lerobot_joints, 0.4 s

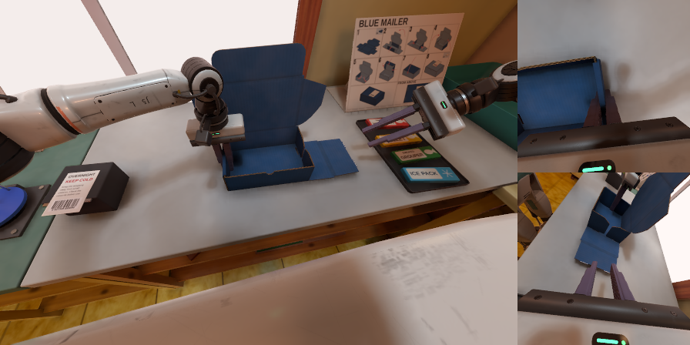R joints 67 89 -74 83 141 -76 -115, 431 -417 88, 25 73 -64, 94 -1 35, 32. L joints 89 11 -93 81 -90 85 -116, 479 -2 15, 0 -4 -100, 10 99 -4, 8. Torso joints 330. Base. Head -14 54. Camera 141 -18 429, 57 -14 -81, -23 -97 0
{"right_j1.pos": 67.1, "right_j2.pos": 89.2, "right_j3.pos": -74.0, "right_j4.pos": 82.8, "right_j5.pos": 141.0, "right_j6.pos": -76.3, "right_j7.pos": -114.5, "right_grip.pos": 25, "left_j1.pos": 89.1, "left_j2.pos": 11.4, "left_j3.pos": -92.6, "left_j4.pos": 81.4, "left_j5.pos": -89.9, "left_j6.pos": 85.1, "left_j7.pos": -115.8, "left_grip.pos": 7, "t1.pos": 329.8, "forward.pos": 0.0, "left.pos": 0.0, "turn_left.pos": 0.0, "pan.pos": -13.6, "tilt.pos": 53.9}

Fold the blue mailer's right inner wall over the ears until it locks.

{"right_j1.pos": 61.6, "right_j2.pos": 87.7, "right_j3.pos": -77.1, "right_j4.pos": 85.3, "right_j5.pos": 143.4, "right_j6.pos": -67.6, "right_j7.pos": -120.5, "right_grip.pos": 25, "left_j1.pos": 85.0, "left_j2.pos": 19.9, "left_j3.pos": -88.4, "left_j4.pos": 86.1, "left_j5.pos": -87.6, "left_j6.pos": 77.9, "left_j7.pos": -120.3, "left_grip.pos": 0, "t1.pos": 329.7, "forward.pos": 0.0, "left.pos": 0.0, "turn_left.pos": 0.0, "pan.pos": -13.7, "tilt.pos": 53.9}
